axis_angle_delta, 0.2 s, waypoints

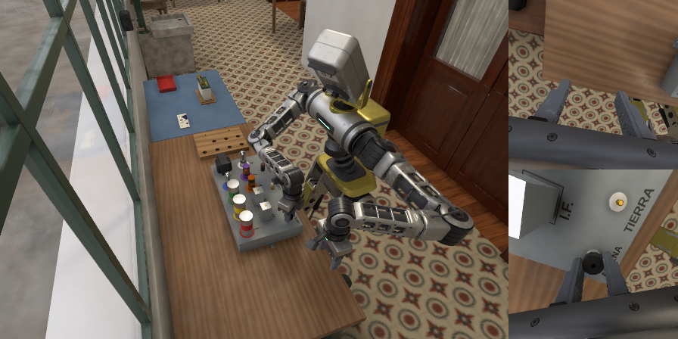R 309 142 87, 0 0 -100, -86 -52 0, 26. L 323 403 207, 0 0 -100, -6 -100 0, 60. Base. Camera 697 768 1020, -27 -68 -69, -92 38 -2

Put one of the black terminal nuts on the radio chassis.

right position: 0.0 -0.1 -0.1; rotation: 0.00 -0.02 1.00 0.5; gripper: 3.7
left position: 0.1 0.0 0.0
base: 0.0 0.0 0.0
